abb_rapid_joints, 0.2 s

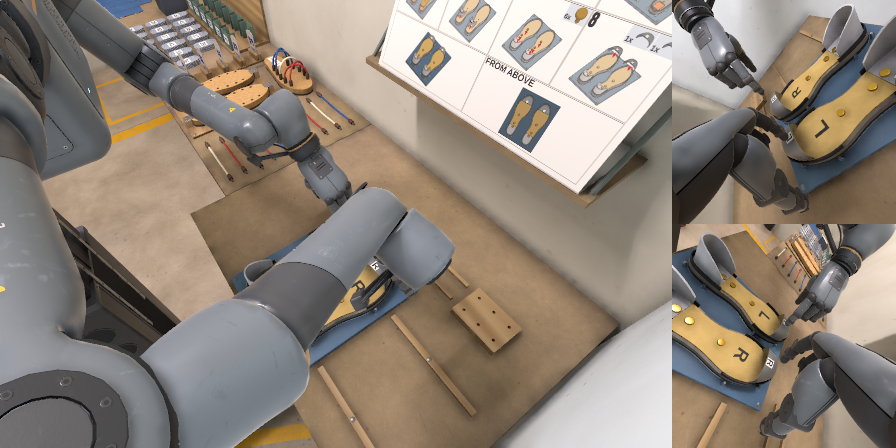R joints -2 84 -31 117 95 -36 -73, 420 -339 974, 25 -13 -96, 12 99 -10, 53, tips 16 -1 124, 28 94 125, 6 44 74, -13 40 66. L joints 24 15 -67 98 21 -57 -11, 415 -131 942, 22 8 -97, -14 99 5, 52, tips 17 1 124, 28 -92 126, 6 -44 75, -13 -41 66. Torso joints 860. Base. Camera 198 -577 1529, 27 54 -79, 86 -51 -6
T_ROB_R: MoveAbsJ [-1.9,84.3,-31.2,117.0,95.0,-36.1,-73.4], vmax, fine, tool0;
T_ROB_R: g_MoveTo 53.3;
T_ROB_R: Set_thumb [16.5,-1.1,123.5];
T_ROB_R: Set_index [27.9,93.8,124.6];
T_ROB_R: Set_middle [5.6,43.7,74.4];
T_ROB_R: Set_ring [-13.1,39.9,66.4];
T_ROB_L: MoveAbsJ [24.1,14.9,-66.6,97.7,21.2,-56.6,-11.5], vmax, fine, tool0;
T_ROB_L: g_MoveTo 52.3;
T_ROB_L: Set_thumb [17.2,1.2,123.8];
T_ROB_L: Set_index [27.6,-91.7,125.7];
T_ROB_L: Set_middle [5.6,-43.5,75.0];
T_ROB_L: Set_ring [-13.1,-40.5,66.4];
Set_torso [860.0];
Set_base [0.0,0.0,0.0];

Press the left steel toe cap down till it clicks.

T_ROB_R: MoveAbsJ [-1.8,84.3,-31.1,116.9,95.4,-36.3,-73.7], vmax, fine, tool0;
T_ROB_R: g_MoveTo 53.4;
T_ROB_R: Set_thumb [16.4,-1.6,123.5];
T_ROB_R: Set_index [28.0,93.5,124.6];
T_ROB_R: Set_middle [5.6,43.7,74.5];
T_ROB_R: Set_ring [-13.3,40.0,66.1];
T_ROB_L: MoveAbsJ [24.9,14.4,-67.0,97.6,20.9,-59.7,-10.9], vmax, fine, tool0;
T_ROB_L: g_MoveTo 61.0;
T_ROB_L: Set_thumb [17.2,6.2,123.8];
T_ROB_L: Set_index [28.6,-101.7,124.7];
T_ROB_L: Set_middle [5.6,-43.6,74.3];
T_ROB_L: Set_ring [-13.3,-40.5,66.5];
Set_torso [859.2];
